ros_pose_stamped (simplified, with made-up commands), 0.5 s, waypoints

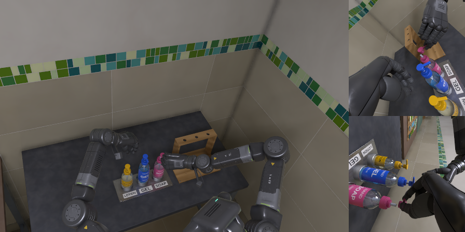R 523 -88 216, 82 2 -57, 1 100 5, 0, tips 15 37 125, 16 56 126, 6 44 65, -10 42 57, -21 41 52. L 587 64 261, 6 -15 -99, -20 97 -16, 3, tips 15 -38 124, 24 -56 125, 6 -56 125, -10 -40 66, -22 -39 60. Base. Camera -199 357 1382, 60 -37 -71, -40 -91 13
right_pose: {position: {x: 0.5229, y: -0.0878, z: 0.2162}, orientation: {x: 0.015, y: 0.887, z: 0.022, w: 0.461}}
right_gripper: {position: 0.0000}
right_thumb: {thumb_x: 0.0150, thumb_y: 0.0371, thumb_z: 0.1247}
right_index: {index_x: 0.0160, index_y: 0.0556, index_z: 0.1257}
right_middle: {middle_x: 0.0064, middle_y: 0.0442, middle_z: 0.0646}
right_ring: {ring_x: -0.0103, ring_y: 0.0420, ring_z: 0.0575}
right_little: {little_x: -0.0214, little_y: 0.0409, little_z: 0.0522}
left_pose: {position: {x: 0.5867, y: 0.0637, z: 0.2610}, orientation: {x: -0.102, y: 0.991, z: -0.080, w: 0.024}}
left_gripper: {position: 0.0026}
left_thumb: {thumb_x: 0.0150, thumb_y: -0.0382, thumb_z: 0.1244}
left_index: {index_x: 0.0236, index_y: -0.0558, index_z: 0.1255}
left_middle: {middle_x: 0.0062, middle_y: -0.0558, middle_z: 0.1253}
left_ring: {ring_x: -0.0098, ring_y: -0.0402, ring_z: 0.0661}
left_little: {little_x: -0.0216, little_y: -0.0393, little_z: 0.0600}
base: {forward: 0.0000, left: 0.0000, turn_left: 0.000}

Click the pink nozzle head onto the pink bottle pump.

right_pose: {position: {x: 0.5364, y: -0.0866, z: 0.2148}, orientation: {x: 0.015, y: 0.887, z: 0.023, w: 0.462}}
right_gripper: {position: 0.0001}
right_thumb: {thumb_x: 0.0161, thumb_y: 0.0458, thumb_z: 0.1223}
right_index: {index_x: 0.0171, index_y: 0.0475, index_z: 0.1229}
right_middle: {middle_x: 0.0063, middle_y: 0.0441, middle_z: 0.0644}
right_ring: {ring_x: -0.0096, ring_y: 0.0414, ring_z: 0.0578}
right_little: {little_x: -0.0210, little_y: 0.0409, little_z: 0.0521}
left_pose: {position: {x: 0.5867, y: 0.0631, z: 0.2610}, orientation: {x: -0.102, y: 0.991, z: -0.080, w: 0.024}}
left_thumb: {thumb_x: 0.0150, thumb_y: -0.0377, thumb_z: 0.1250}
left_index: {index_x: 0.0237, index_y: -0.0552, index_z: 0.1258}
left_middle: {middle_x: 0.0062, middle_y: -0.0565, middle_z: 0.1252}
left_ring: {ring_x: -0.0098, ring_y: -0.0400, ring_z: 0.0667}
left_little: {little_x: -0.0213, little_y: -0.0393, little_z: 0.0603}
base: {forward: -0.0001, left: 0.0001, turn_left: 0.000}
